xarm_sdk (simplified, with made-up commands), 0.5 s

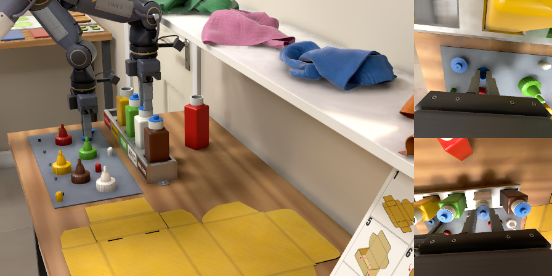R 590 -59 161, 0 0 -100, 0 -100 0, 26. L 475 137 27, 0 0 -100, 0 -100 0, 12. Base. Camera 160 -1517 678, 35 86 -37, 93 -38 0
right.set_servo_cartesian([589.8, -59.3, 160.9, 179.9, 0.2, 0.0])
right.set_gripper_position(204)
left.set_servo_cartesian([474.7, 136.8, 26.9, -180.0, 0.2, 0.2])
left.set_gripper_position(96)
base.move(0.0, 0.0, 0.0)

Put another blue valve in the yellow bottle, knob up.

right.set_servo_cartesian([580.2, -54.3, 173.1, 179.8, 0.2, 1.5])
right.set_gripper_position(467)
left.set_servo_cartesian([482.8, 133.3, 100.8, -180.0, 0.1, 0.2])
left.set_gripper_position(2)
base.move(-0.2, 0.1, 0.0)
